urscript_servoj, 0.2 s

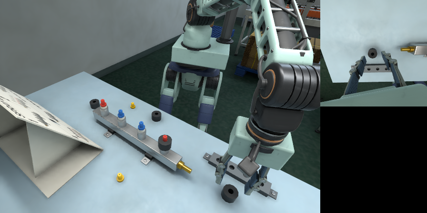R joints -29 63 -22 53 21 68 14, 657 218 78, 0 0 -100, -7 -100 0, 58. Torso joints 400. Base. Camera 931 101 496, -74 -23 -63, -31 95 3
servoj([-0.5038, 1.0930, -0.3921, 0.9267, 0.3742, 1.1855, 0.2422])
rq_move(148)
set_torso([0.400])
set_base([0.000, 0.000, 0.0000])

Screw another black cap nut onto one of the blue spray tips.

servoj([-0.4951, 1.0993, -0.3663, 0.9280, 0.3627, 1.1667, 0.1489])
set_base([0.000, 0.000, -0.0001])
